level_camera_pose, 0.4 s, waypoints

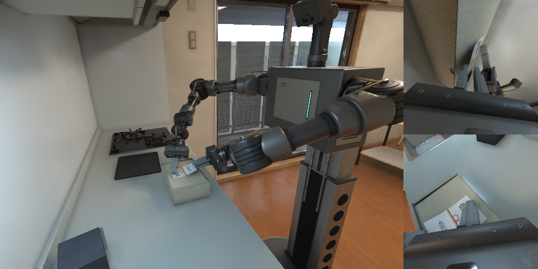R -142 467 791, -10 63 -77, -99 0 13, 0. L -39 454 825, -92 39 8, -39 -91 -15, 14. Base. Camera 557, -1 35 94, 100 3 0
R465617448490563423401500513000 L490614456408539508461409485014 B500500500

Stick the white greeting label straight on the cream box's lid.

R472618451490564424401500513000 L504604445408539507461409485050
